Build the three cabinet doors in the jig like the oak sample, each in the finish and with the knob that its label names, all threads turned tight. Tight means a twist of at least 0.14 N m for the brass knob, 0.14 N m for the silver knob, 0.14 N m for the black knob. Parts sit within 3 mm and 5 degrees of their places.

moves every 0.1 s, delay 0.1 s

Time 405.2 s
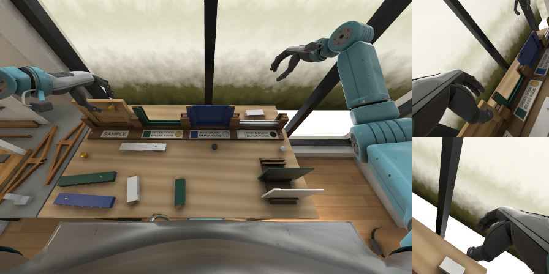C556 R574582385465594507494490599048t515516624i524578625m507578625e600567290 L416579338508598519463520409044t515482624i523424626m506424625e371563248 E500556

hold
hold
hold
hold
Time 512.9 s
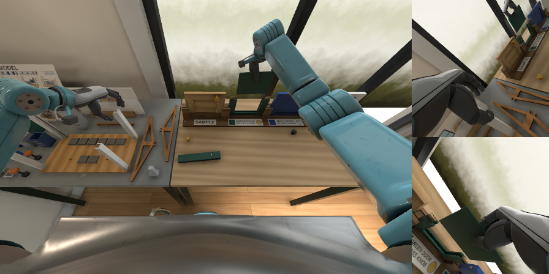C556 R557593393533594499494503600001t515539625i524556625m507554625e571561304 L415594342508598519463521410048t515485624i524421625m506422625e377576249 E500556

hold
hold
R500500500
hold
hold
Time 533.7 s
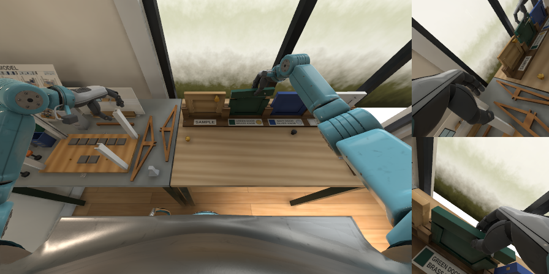C556 R562612393480598500500500600013t515533624i524562626m506562625e585568298 L415594342507598519464520409049t515485624i524422626m507422626e383584251 E500556

hold
R500500499
hold
hold
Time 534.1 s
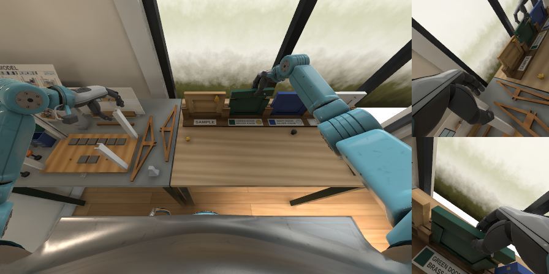C556 R562612393480598500500500600013t515533624i524562626m506562625e585568298 L415594342507598519464520409049t515485624i524422626m507422626e383584251 E500556

R500500500501501501500
R500500500501501502500
R500500500501501504500
R500501500502501504500
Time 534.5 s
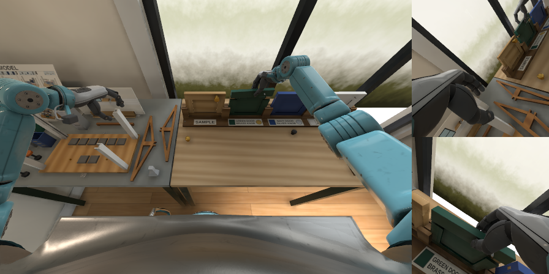C556 R562612393478598501501499600013t515533624i524562626m506562625e586569297 L415594342507598519464520409049t515485624i524422626m507422626e383584251 E500556

R500502500502501503500
R500503500501501502500
R500505500
R500508500
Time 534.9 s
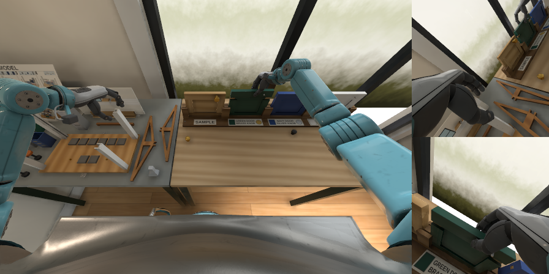C556 R562613393474597503502497600013t515533624i524562626m506562625e587571296 L415594342507598519464520409049t515485624i524422626m507422626e383584251 E500556

R500509500
R500508499
R499505499
R500502500
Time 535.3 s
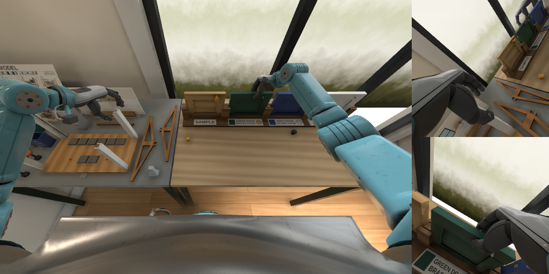C556 R562617393474597503502498600013t515533624i524562626m506562625e586572296 L415594342507598519464520409049t515485624i524422626m507422626e383584251 E500556

R500501500
hold
R500501500
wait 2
R500500500t501511497i499494498m500495498
Rt501500500i500499500m500499500
Rt500499500i500501500m500501500
Rt500499500i500502500m500502500
Rt500499500i500503500m500503500
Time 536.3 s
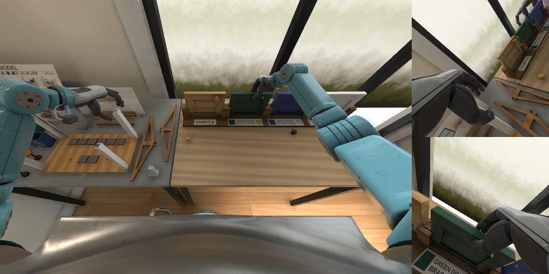C556 R562617393474597503502497600017t515531625i524563626m506563625e586572296 L415594342507598519464520409049t515485624i524422626m507422626e383584251 E500556

R500499500t500498500i500503500m500503500
R501495500t500496500i500504500m500504500
R503490500m500502500
R505482499500499500500i500501500e510492500
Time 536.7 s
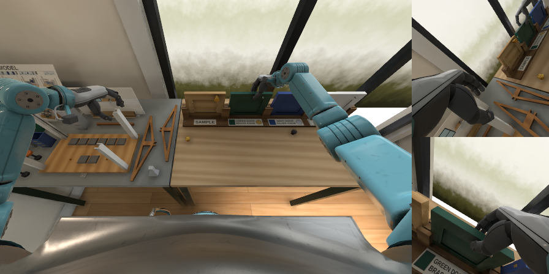C556 R563616393474597503502497600023t515529625i524567626m506567625e586572296 L415594342507598519464520409049t515485624i524422626m507422626e383584251 E500556

R507475495500498500500t500498500i500501500
R511472486501492498500t500493500i500506500m500506500 L500500500
R513473476501486497500
R515476464502479495500
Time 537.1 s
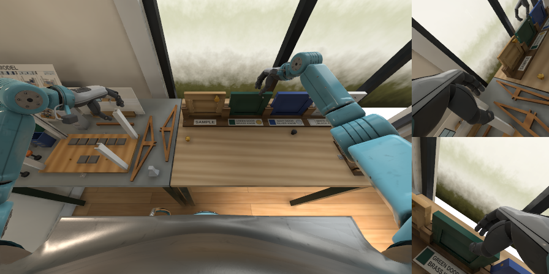C556 R566605389476597502494496600031t515524625i524570626m506570625e592569294 L415594342507598519464520409049t515485624i524422626m507422626e383584251 E500556

R518479456503473494500
R524484454502470493500
R531489456502469493500
R537495460502469493500
